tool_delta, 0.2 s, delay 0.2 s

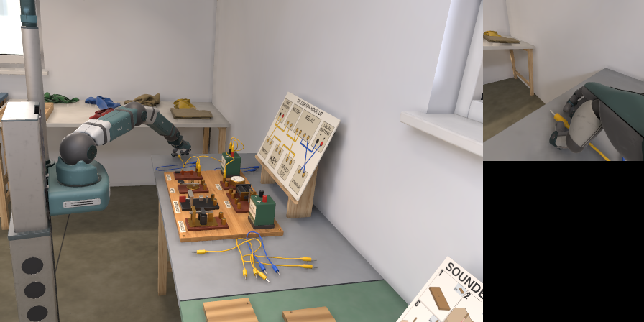R -273 746 2140, -30 86 42, 79 -2 61, 13, tips 18 27 106, 17 67 108, 6 43 74. Base. Camera 755, 2 33 94, 100 -7 0

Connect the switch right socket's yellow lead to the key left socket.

R495500511500501500501t500500500i500500500m499500500 B500500500
